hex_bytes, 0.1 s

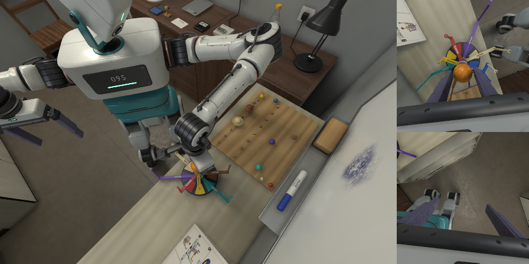R -494 511 262, 0 100 0, -98 0 -19, 128. L -31 608 192, 0 100 0, -52 0 85, 57. Base. Camera 785, -4 88 47, 100 5 0

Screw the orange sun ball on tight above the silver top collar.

80080080080080080000080080080080080080094E800800800
